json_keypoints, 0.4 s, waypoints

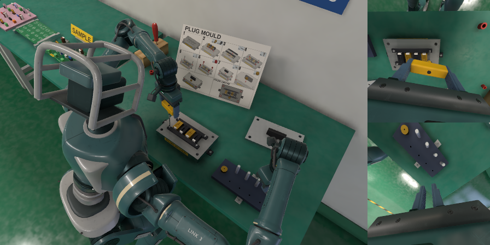R 381 -401 181, -1 0 -100, 97 -24 -1, 16. L 307 58 166, 3 -2 -100, -5 100 -2, 75. Base. Camera -48 -517 944, 37 49 -79, 82 -57 2
{"right": {"points": [381.9, -400.6, 301.1, 363.5, -396.7, 181.3, 398.3, -405.4, 181.0]}, "left": {"points": [304.0, 60.3, 285.7, 305.2, 105.8, 164.9, 309.8, 10.4, 166.7]}, "base": [0.0, 0.0, 0.000]}

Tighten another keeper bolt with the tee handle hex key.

{"right": {"points": [382.1, -400.5, 301.6, 363.7, -396.7, 181.7, 398.6, -405.4, 181.5]}, "left": {"points": [304.0, 60.5, 285.6, 271.8, 87.5, 165.3, 339.4, 34.6, 165.9]}}
